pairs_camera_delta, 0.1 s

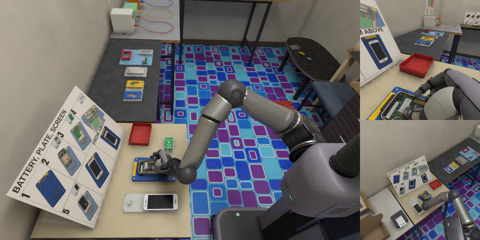R -118 172 834, -74 43 52, 0 -77 64, 11, tips 13 22 105, 13 56 105, 5 37 63, -8 34 56. Base. Camera 802, 4 -65 -76

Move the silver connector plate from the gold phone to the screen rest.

position x=-4 y=+2 z=+4 grip=+1 thumb thumb_x=+0 thumb_y=+0 thumb_z=+0 index index_x=+0 index_y=+0 index_z=+0 middle middle_x=+0 middle_y=-1 middle_z=+0 ring ring_x=+0 ring_y=+0 ring_z=+0 | base forward=+0 left=+0 turn_left=+0.0
